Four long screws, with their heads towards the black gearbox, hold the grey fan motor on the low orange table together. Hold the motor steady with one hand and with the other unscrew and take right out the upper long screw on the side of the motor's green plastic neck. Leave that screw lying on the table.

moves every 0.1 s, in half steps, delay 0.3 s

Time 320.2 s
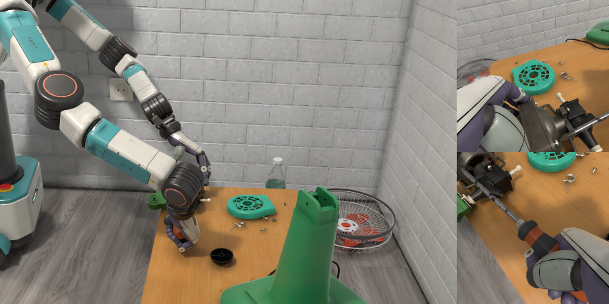C525 R468667487435575514572555543000t536578582i519532575m506528573r492526569l481529564e414584490 L478656543496588453400493496074t516493623i522403621m505406624r488407620l472409604e414593634

R500500502502500498500
R500500502502500496500
R500500504500500496500
R502500504500500496500
R502502504500500494500
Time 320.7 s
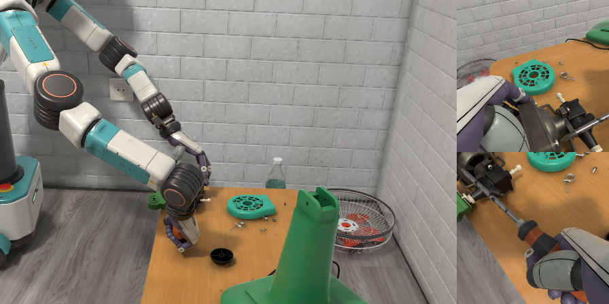C525 R468667487435575515572554543000t536578582i519532575m506528573r492526569l481529564e413584490 L478656543496588453400493496074t516493623i522403621m505406624r488407620l472409604e414593634

R502502504
hold
R500498502502500498500
hold
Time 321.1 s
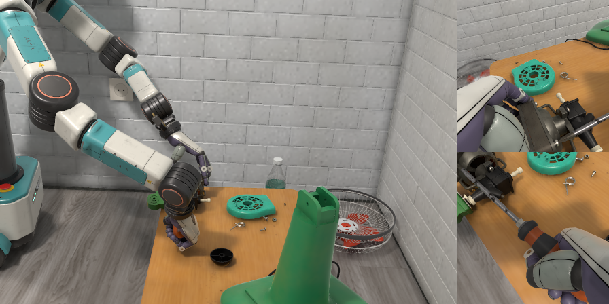C525 R468668488438577515574551543000t536578582i519532575m506528573r492526569l481529564e411584488 L478656543496588453400493496074t516493623i522403621m505406624r488407620l472409604e414593634

R500500502500500500500
R500500500
R500498496500500504500
R498498492500500508500
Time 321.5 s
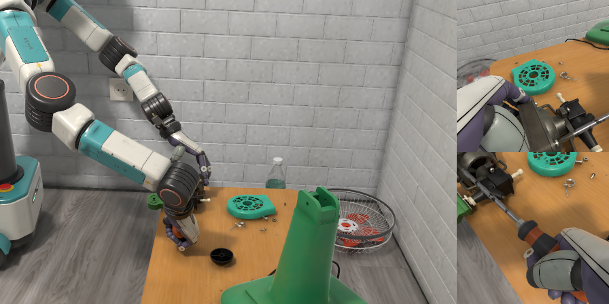C525 R468668488439578515575550543000t536578582i519532575m506528573r492526569l481529564e410584488 L478656543496588453400493496074t516493623i522403621m505406624r488407620l472409604e414593634

R498498494500500506500
R498498496500500504500
hold
hold
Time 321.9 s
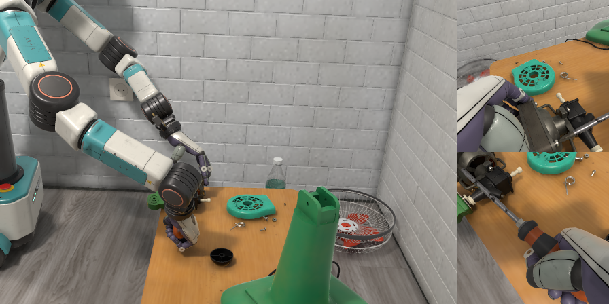C525 R468667487437576515573553543000t536578582i519532575m506528573r492526569l481529564e412584490 L478656543496588453400493496074t516493623i522403621m505406624r488407620l472409604e414593634

R500500502
R500502502500500496500
R500502502
R500500504500500496500
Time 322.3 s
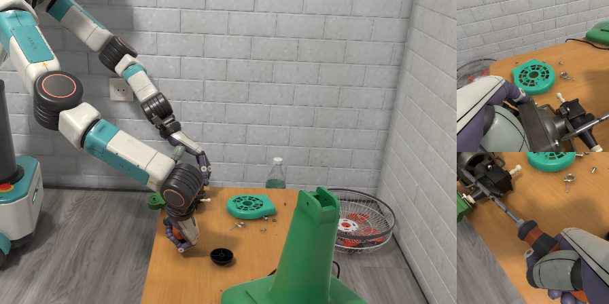C525 R468667487435575515572554543000t536578582i519532575m506528573r492526569l481529564e413584490 L478656543496588453400493496074t516493623i522403621m505406624r488407620l472409604e414593634

R502500506500500494500
R502500504
R502500502502500498500
R500500502
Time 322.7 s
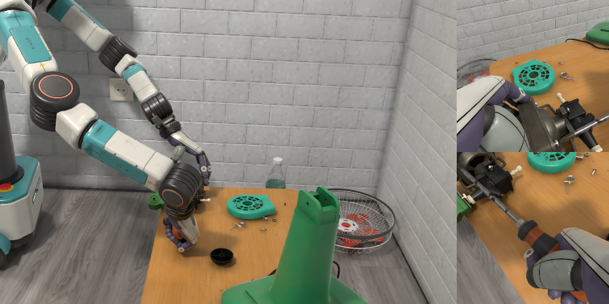C525 R468668488437576515574552543000t536578582i519532575m506528573r492526569l481529564e411584489 L478656543496588453400493496074t516493623i522403621m505406624r488407620l472409604e414593634

hold
hold
R500498498500500504500
R498498496500500506500
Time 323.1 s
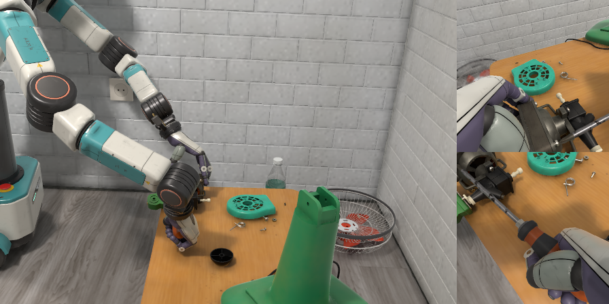C525 R468668488439578515575550543000t536578582i519532575m506528573r492526569l481529564e410584488 L478656543496588453400493496074t515493623i522403621m505406624r488407620l472409604e414593634

R498498494500500506500
R498498494500498506500
hold
hold
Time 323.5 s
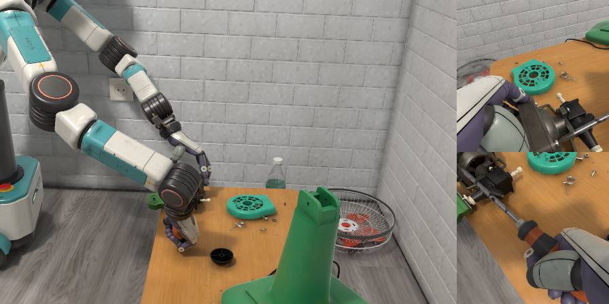C525 R467668487437576515573553543000t536578582i519532575m506528573r492526569l481529564e412584490 L478656543496588453400493496073t516493623i522403621m505406624r488407620l472409604e414593634

hold
R502500502500500498500
R504500502500500496500
R502500504500502494500
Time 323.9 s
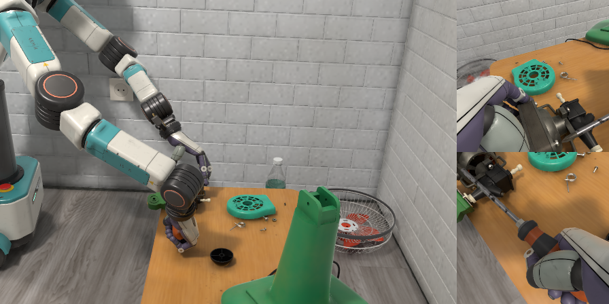C525 R467667487435574515572554543000t536578582i519532575m506528573r492526569l481529564e414584491 L478656543496588453400493496073t516493623i522403621m505406624r488407620l472409604e414593634

R502500504
R502500504500500496500
R502500504500500494500
hold
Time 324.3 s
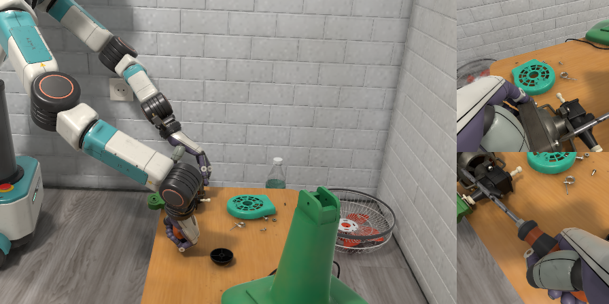C525 R468668488437576515574552543000t536578582i519532575m506528573r492526569l481529564e412584489 L478656543496588453400493496073t516493623i522403621m505406624r488407620l472409604e414593634

R500500502
hold
hold
hold
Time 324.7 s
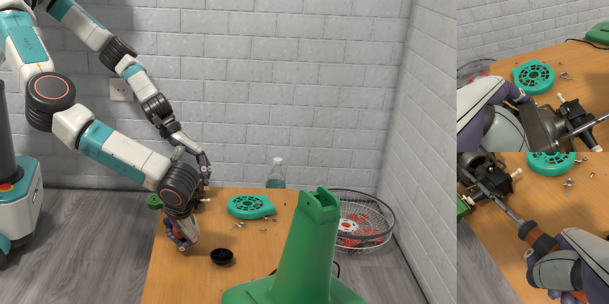C525 R468668488439578515575550543000t536578582i519532575m506528573r492526569l481529564e410584488 L478656543496588453400493496073t516493623i522403621m505406624r488407620l472409604e414593634

R500500500
R498498500
hold
R498500502
Lt500454485m500517499
hold
R500498500
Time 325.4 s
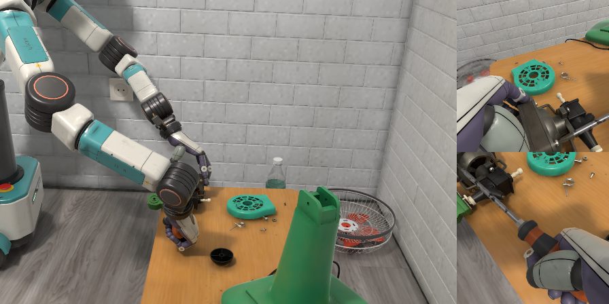C525 R468668488439578515575550543000t536578582i519532575m506528573r492526569l481529564e410584488 L478656543496588453400493496073t516493623i522403621m505406624r488407620l472409604e414593634

hold
hold
R504502502501498488500
R510504505501498474500
R516504505504500460500e448492465
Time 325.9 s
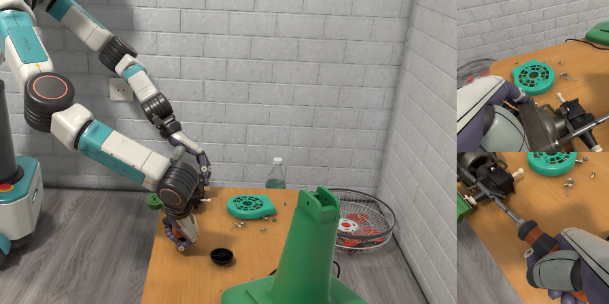C525 R468668488439578515575550543000t536578582i519532575m506528573r492526569l481529564e409584488 L479656543496588453400493496073t516493623i522403621m505406624r488407620l472409604e414593634

R520504505505500448500t503503499i500499498
R520502505505498442500t501503496i500498497
R522500505505498442500t498503493i499498496
R522498505503500442500t496504491i499498493
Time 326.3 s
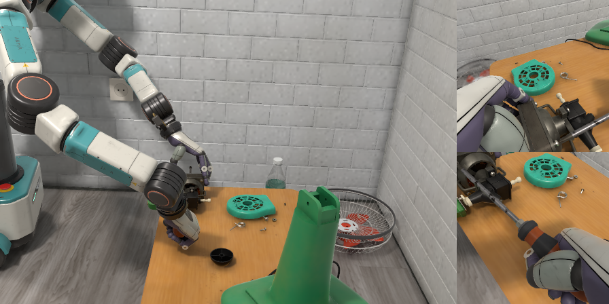C525 R471669489458589517584531544000t536578582i519532575m506528573r492526569l481529564e403584483 L479656543496588453400493496073t515493623i522403621m505406624r488407620l472409604e414593634

R522496505503500440500i500498492
R522494505505500440500t497504493i500499490
R520492503505500442500
R518490503503502442500
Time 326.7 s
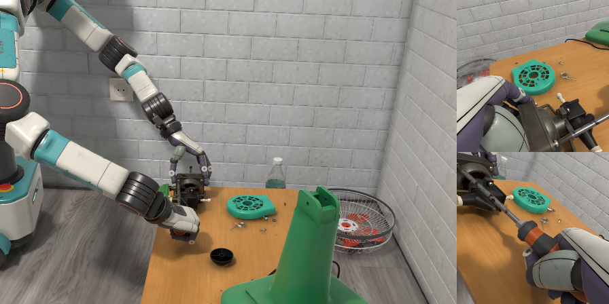C525 R477669489500598520589491545000t537578581i519531575m506528573r492526569l481529564e389586479 L479656543496588452400493496073t515493623i522403621m505406624r488406620l472409604e414593634

R516488501503502442500t502503501i500500498
R514486503505500442500t499504500
R514486503505500440500t497505497i501501496
R512484503505500442500t495506491i501501493
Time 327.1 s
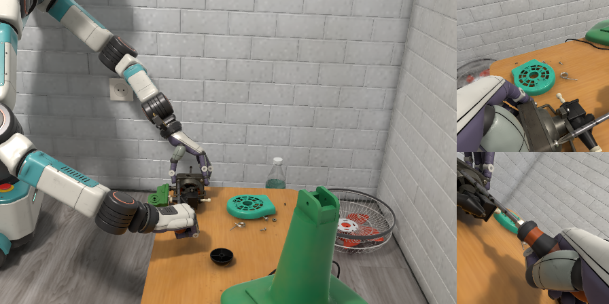C525 R483666490541588524577453544000t537578580i519531575m506528573r492526569l481529564e379600488 L479656543496588453400493496073t515493623i522403621m505406624r488406620l472409604e414593634

R510482503505500446500t495506489i501500492 Lt502454485
R508484502504500458500t495505490i501499491
R506490500503500472500
R502496496501500490500
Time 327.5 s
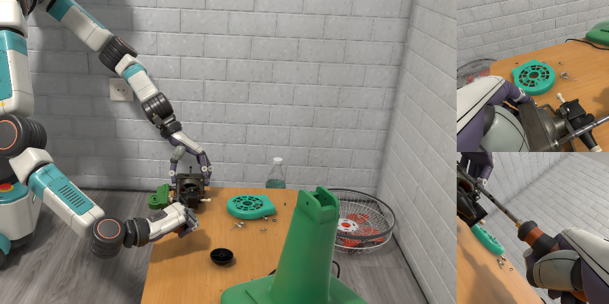C525 R487662490575561526548423541000t536578582i519532575m506528573r492526569l481529564e383611502 L479656543496588453400493496073t515493623i521403621m504406624r488406620l472409604e414593634

R500500492500500506500
R497504490499500516500
R496508492499500526500 L496510500
R492516492498500544500e440496469
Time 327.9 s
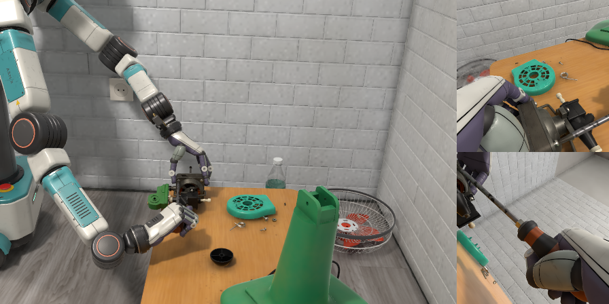C525 R489660490584547527535415540000t535578581i520532575m506528573r492526569l481529564e394610505 L479656543496588453400493496073t515493623i521403621m504406624r488407620l472409604e414593634

R488518493495500560500
R484520499494500568500
R482516501496500568500
R480514499496500568500
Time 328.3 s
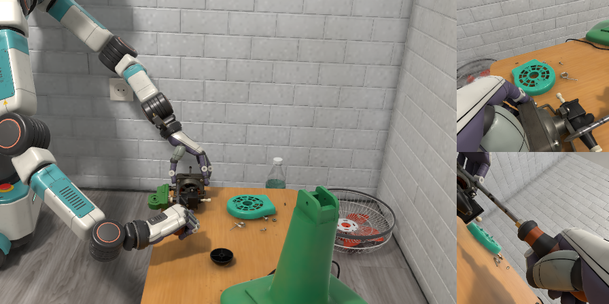C525 R487663488568568526556428542000t535578581i520532575m506528573r492526569l481529564e386610502 L479656543496588453400493496073t515493623i521403621m504406624r488407620l472409604e414593634

R478512499496500568500e532416428
R476508499496500568500
R474506497494500570500
R472502497494500570500
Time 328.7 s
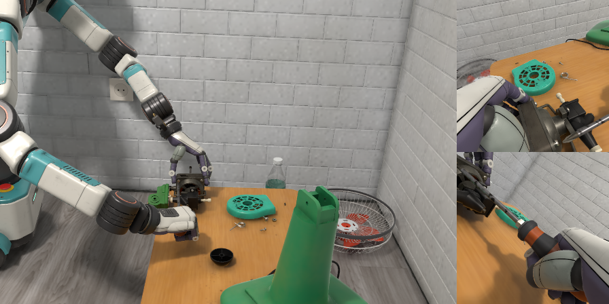C525 R481668488525594522583467545000t535578581i520532575m506528573r492526569l481529564e381599487 L479656543496588453400493496073t515493623i521403621m504406624r488407620l472409604e414593634

R472498495494502570500
R474496497496502568500
R476492499496500566500
R484492503497500550500
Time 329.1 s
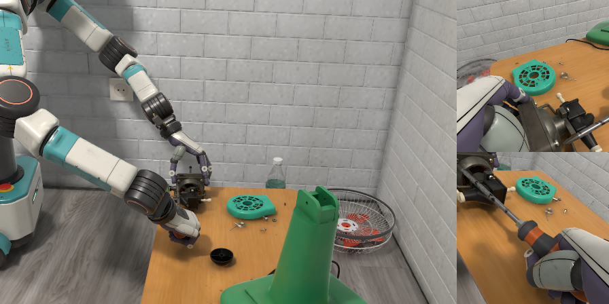C525 R473670487468593517587521545000t535578581i520532575m506528573r492526569l481529564e398584480 L479656543496588453400493495073t515493623i521403621m504406624r488407620l472409604e414593634

R492492506498500530500
R496496506499500514500
hold
R500500504
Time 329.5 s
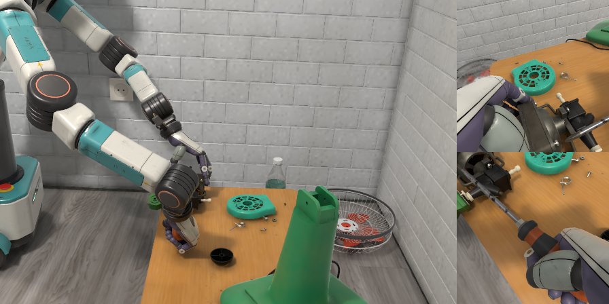C525 R468668486438577515574551543000t535578581i520532575m506528573r492526569l481529564e411584488 L479656543496588453400493496073t515493623i521403621m504406624r488407620l472409604e414593634

hold
hold
R502498502
R502498504500500496500
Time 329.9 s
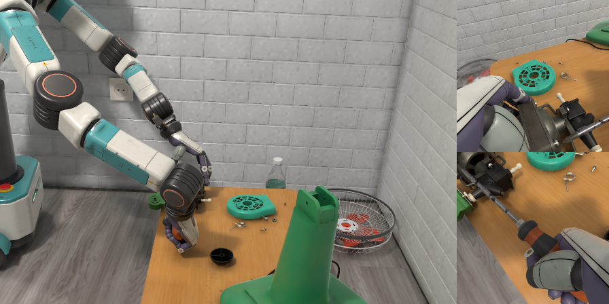C525 R467667487435575515572554542000t535578581i520532575m506528573r492526569l481529564e413584490 L479656543496588453400493496073t515493623i521403621m504406624r488407620l472409604e414593634

R502498506500500494500
R502500506502500494500
R502500504
R502500504500500496500
hold
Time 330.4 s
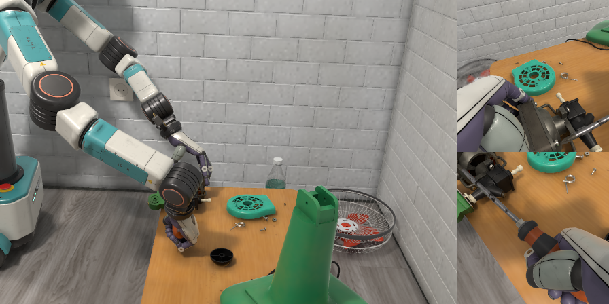C525 R468667488437576515573553543000t535578581i520532575m506528573r492526569l481529564e412584489 L479656543496588453400493496073t515493623i521403621m504406624r488407620l472409604e414593634

hold
hold
R500500500
hold
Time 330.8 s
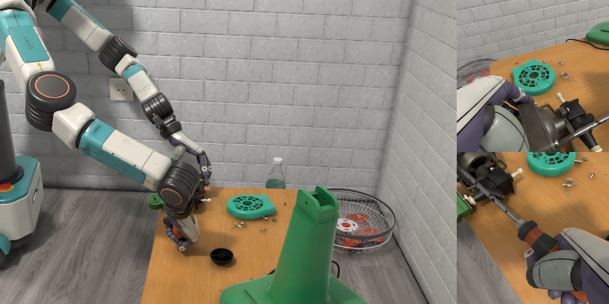C525 R468667488439578515575551543000t535578581i520532575m506528573r492526569l481529564e410584488 L479656543496588453400493496073t515493623i521403621m504406624r488406620l472409604e414593634

R502498500
R502498500
R502498502
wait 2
R504502502501500488500
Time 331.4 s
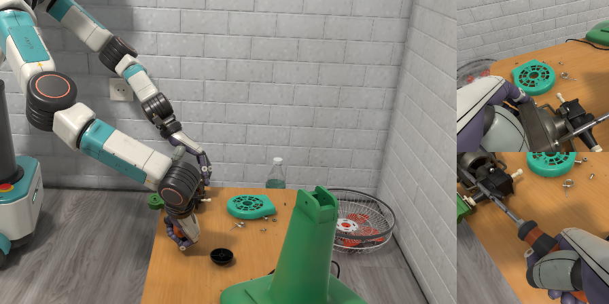C525 R468667488439578515575551543000t535578581i520532575m506528573r492526569l481529564e411584488 L479656543496588453400493496073t515493623i521403621m504406624r488407620l472409604e414593634

R508504504503500474500
R512506505504500460500
R518506505505500448500
R522502505505500442500e434498468
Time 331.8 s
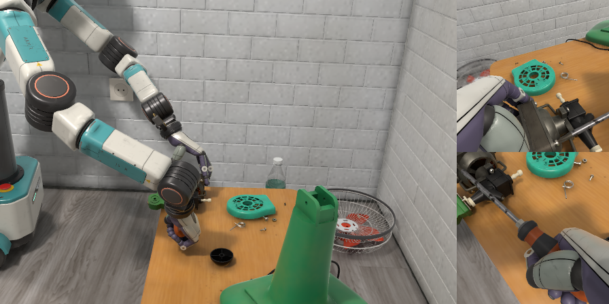C525 R469668488442580515577548543000t535578581i520532575m506528573r492526569l481529564e409584487 L479656543496588453400493496073t515493623i521403621m504406624r488407620l472409604e414593634

R522500505503500440500
R522498505503500440500
R522498505505498442500
R522496505505500442500
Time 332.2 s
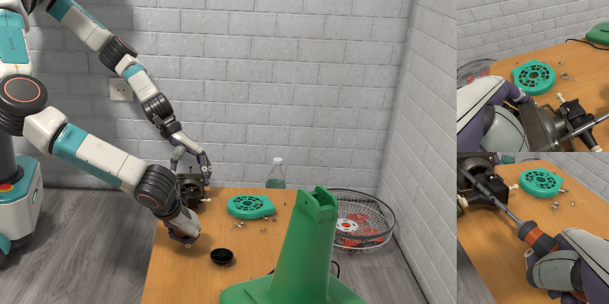C525 R474669489473595518588517544000t535578581i520532575m506528573r492526569l481529564e396584480 L479656543496588453400493496073t515493623i522403621m504406624r488406620l472409604e414593634

R520494505503502442500
R518492503503500442500
R516490503503500442500
R516488503503502440500
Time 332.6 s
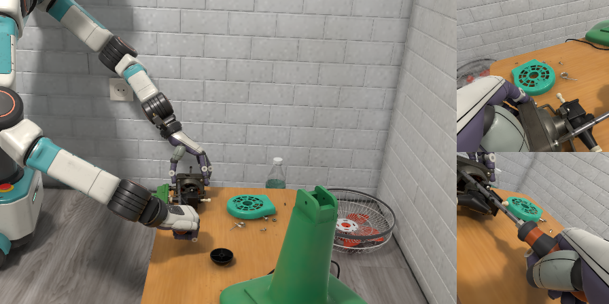C525 R480668490516596522586476544000t535578581i520532575m506528573r492526569l481529564e384592482 L479656543496588453400493496073t515493623i522403621m504406624r488406620l472409604e414593634

R514486503505502440500
R514484503505500442500
R512484503505500446500
R508486502504500458500
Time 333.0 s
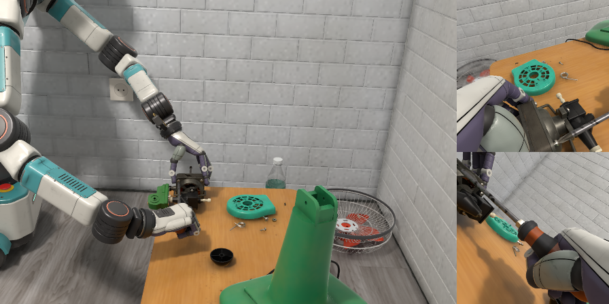C525 R486665490560576525564436542000t535578581i520532575m506528573r492526569l481529564e381610499 L479656543496588453400493496073t515493623i521403621m504406624r488406620l472409604e414593634

R506490500501500472500 Lt503454485i498525502m501518498r498506501
R504496498501500490500
R500502494500500506500
R499506490499500516500
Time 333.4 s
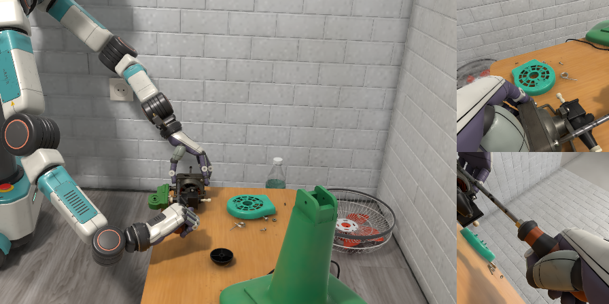C525 R489661490581551527539417540000t535578581i520532575m506528573r492526569l481529564e392610505 L479656543496588453400493496073t515493623i521403621m504406624r488406620l472409604e414593634

R497508490499500524500
R492514492496500544500e433502470
R486518495495500560500e425486450
R482516499494500566500e443464435
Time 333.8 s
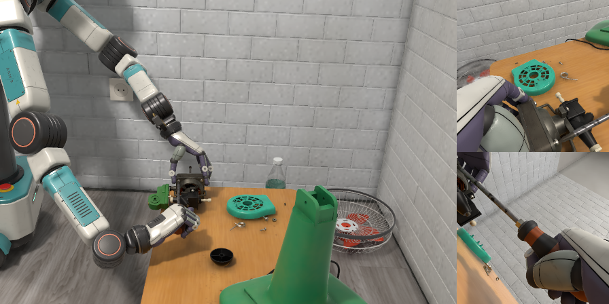C525 R489661489581551527539417540000t535578581i520532575m506528573r492526569l481529564e394609505 L479656543496588453400493496073t516493623i520403621m505406623r486406620l472409604e414593634

R482516499496500568500e474442427
R480514501496500570500
R476510501494500570500 Lt501454485m501518499r501506500
R474506499494502568500
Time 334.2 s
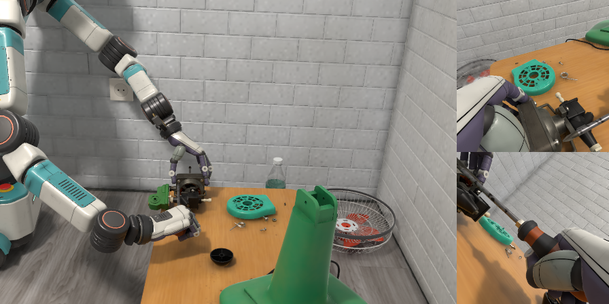C525 R486666488554580524568441543000t535578581i520532575m506528573r492526569l481529564e381606495 L479656543496588453400494496073t516493623i520403621m505406623r486406620l472409604e414593633

R474504497496502568500
R474500495496500570500 Lt500454485i500525502r500507501
R474496495496500570500
R474494497494502568500
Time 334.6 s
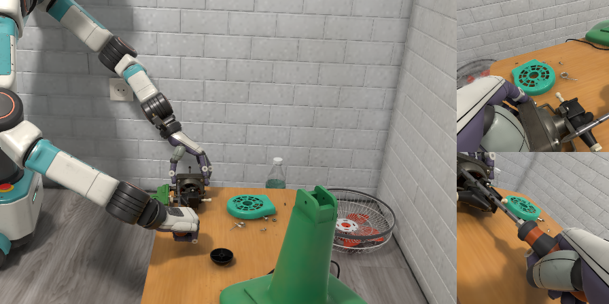C525 R479669488507598520588485545000t535578581i520532575m506528573r492526569l481529564e386589480 L479656543496588453400494496073t516492623i520403621m505406623r487407620l472409604e414593633

R476492499494502566500
R484490503497500550500
R492492508498498530500
R496496506499500514500
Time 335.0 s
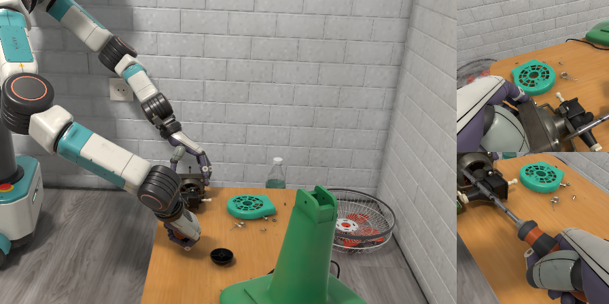C525 R471669486457589516584533544000t535578581i520532575m506528573r492526569l481529564e402583483 L479656543496588453400493496073t516492623i521403621m505405623r488406620l472409604e414593633

hold
hold
R500500502502498500500
hold
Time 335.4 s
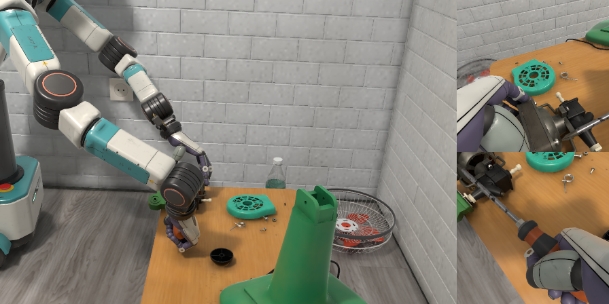C525 R468667486435575515573554542000t535578581i520532575m506528573r492526569l481529564e413583490 L479656543496588453400493496073t516492623i521403621m505405623r488406620l472409604e414593633

hold
R502498502500500498500 Lt499455485r500506501
R502498504500500496500
R502500504500500494500
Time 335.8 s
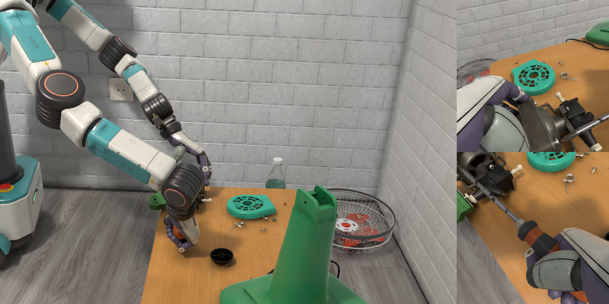C525 R468667487435574515572554543000t535578581i520532575m506528573r492526569l481529564e414584491 L479656543496588453400493496073t516492623i521403621m505405623r488406620l472409604e414593633

R502500506
R502500506502500496500
R502500506502500494500
R500500504500500496500
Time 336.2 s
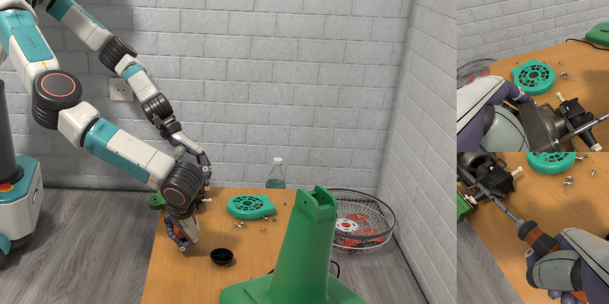C525 R468667487437576514573553543000t535578581i520532575m506528573r492526569l481529564e412584489 L479656543496588453400493496073t516492623i521403621m505405623r488406620l472409604e414593633

hold
hold
hold
hold
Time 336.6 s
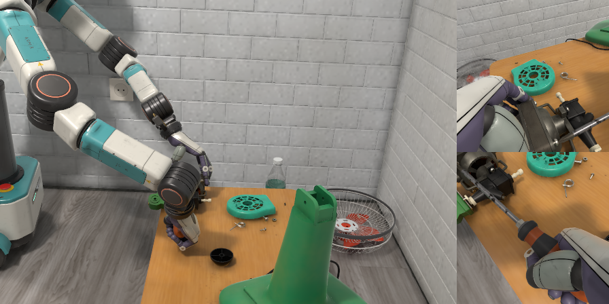C525 R468667488439578515575550543000t535578581i520532575m506528573r492526569l481529564e411584488 L479656543496588453400493496073t515492623i521403621m505405623r488405620l472409604e414593633

hold
R502500502
R502500500
R502498500
R502498502
hold
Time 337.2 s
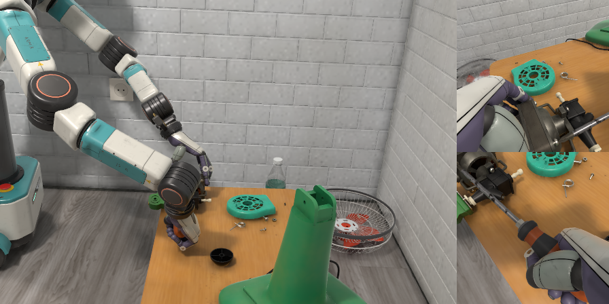C525 R469667488439578515575550543000t535578581i520532575m506528573r492526569l481529564e411584488 L479656543496588453400493496073t515492623i521403621m505405623r488405620l472409604e414593633

R502500502
hold
hold
hold
